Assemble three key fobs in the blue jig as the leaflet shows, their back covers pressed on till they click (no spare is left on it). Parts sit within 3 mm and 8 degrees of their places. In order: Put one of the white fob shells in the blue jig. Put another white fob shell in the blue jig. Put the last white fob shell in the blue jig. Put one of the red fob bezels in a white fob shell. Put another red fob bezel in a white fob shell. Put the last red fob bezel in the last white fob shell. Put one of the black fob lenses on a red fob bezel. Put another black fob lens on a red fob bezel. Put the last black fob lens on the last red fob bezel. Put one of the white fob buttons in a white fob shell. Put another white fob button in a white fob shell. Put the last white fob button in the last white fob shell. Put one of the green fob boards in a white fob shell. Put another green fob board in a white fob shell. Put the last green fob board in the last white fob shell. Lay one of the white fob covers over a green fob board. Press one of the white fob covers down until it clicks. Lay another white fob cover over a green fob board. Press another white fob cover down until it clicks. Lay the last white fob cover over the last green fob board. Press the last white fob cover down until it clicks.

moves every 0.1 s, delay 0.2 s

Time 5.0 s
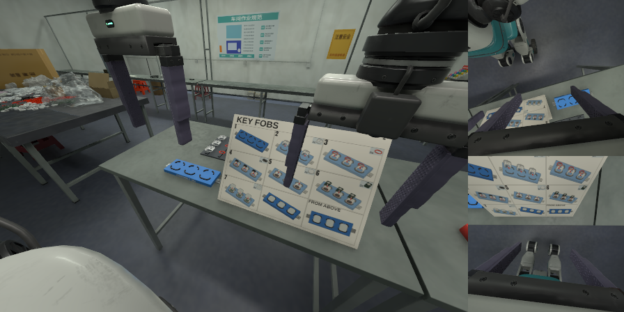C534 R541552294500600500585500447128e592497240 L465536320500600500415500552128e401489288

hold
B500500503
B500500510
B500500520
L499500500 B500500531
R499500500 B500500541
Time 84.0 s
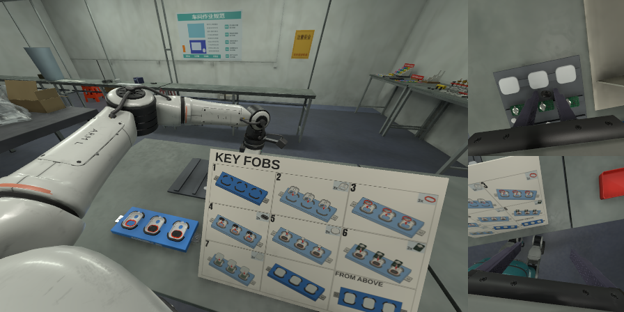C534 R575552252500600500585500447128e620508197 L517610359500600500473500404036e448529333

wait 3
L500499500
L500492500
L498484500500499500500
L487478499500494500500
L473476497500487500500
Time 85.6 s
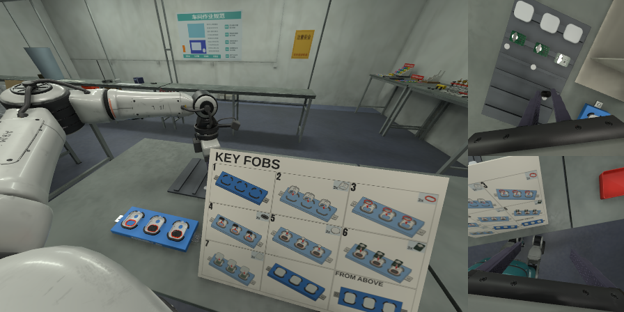C534 R575552252500600500585500447128e620508197 L479599354501600500537500407027e410527322

L450501465500467501500
L452500463499467501500
L452500462499468501500
L452500463499470501500
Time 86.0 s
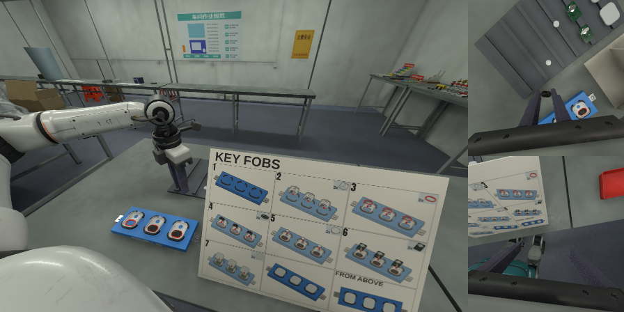C534 R575552252500600500585500447128e620508197 L455599341501600501577500437027e388538306

L456501465499472501500
L462503469499474501500e485519451
L470507476499481501500e489507457
L478512484499488501500e493501467
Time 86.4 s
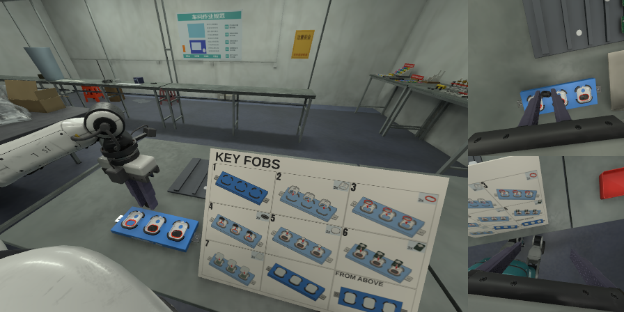C534 R575552252500600500585500447128e620508197 L435599325501600501598499479027e376554283

L488513492e496496481
L496511498e498494493
L500507500500500501500e499495499
hold
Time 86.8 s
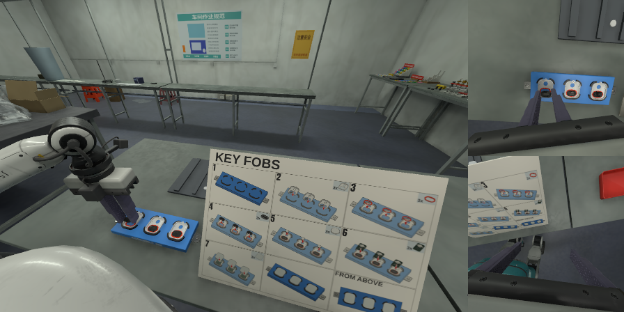C534 R575552252500600500585500447128e620508197 L425604317501600500600499499027e372556267

hold
hold
hold
hold
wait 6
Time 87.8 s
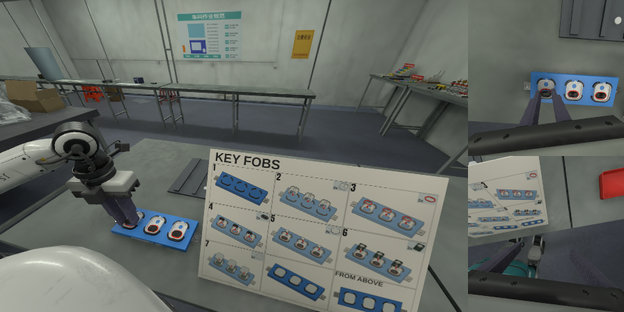C534 R575552252500600500585500447128e620508197 L425606317500600500600500499027e372555267

hold
hold
L499502500
L499503501e500495500
Le499494499
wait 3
